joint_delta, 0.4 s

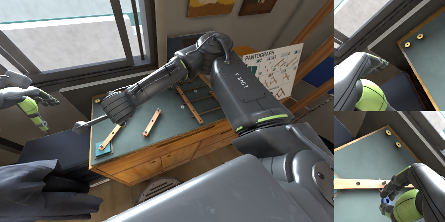R joints 102 12 -102 117 58 -79 97, 403 56 92, 0 -1 -100, 97 24 0, 8, tips 15 33 124, 24 54 125, 6 58 125, -10 43 56, -22 42 51. L joints 69 58 -40 125 66 -102 52, 440 252 206, 0 0 -100, -100 0 0, 96, tips 15 12 123, 21 -106 124, 4 -106 125, -13 -107 122, -28 -104 102. Torso joints 357. Base. Head -21 51. Camera 93 -26 499, 58 -23 -78, -36 -93 0

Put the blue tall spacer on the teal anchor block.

R482367528418501532435492t500511496i499496498m499492497r500500500l500500500 L500499499500499500501500 B500500500 E501500
